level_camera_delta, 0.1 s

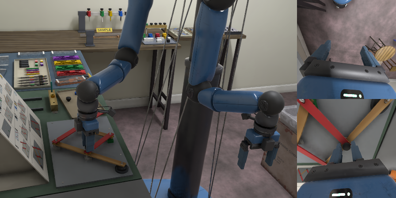R -171 735 1041, 0 100 0, 49 0 -87, 30. L 405 666 904, 0 100 0, 97 0 25, 94. Base. Camera 1604, 3 45 89, 100 -7 0

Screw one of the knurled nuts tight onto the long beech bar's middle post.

R500501500500445500500 L500500500 B500500500
